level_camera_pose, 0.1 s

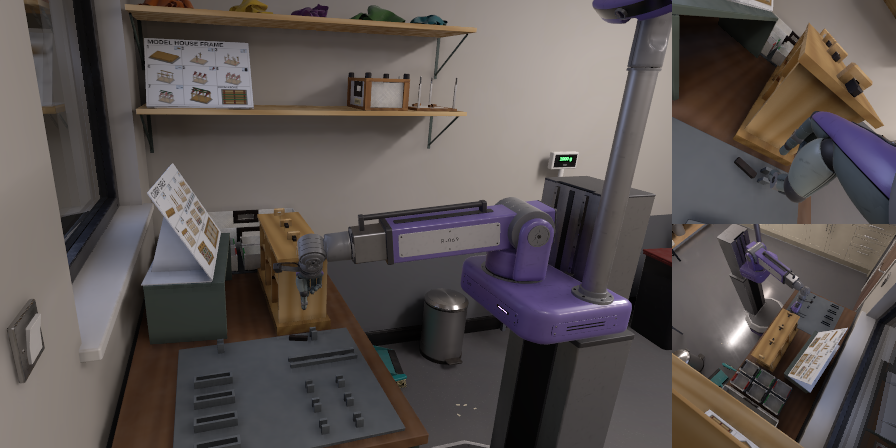R -75 615 1154, 1 100 -1, -11 1 99, 10, tips 15 27 122, 15 68 123, 6 37 87, -9 31 78, -18 32 70. Base. Camera 757, 1 31 95, 100 -3 0
R481654538501600499489501599010t500500500i500500500m500500500r500500500l500500500 B500500500

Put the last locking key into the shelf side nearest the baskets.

R482668540501600500498500600010l500500501
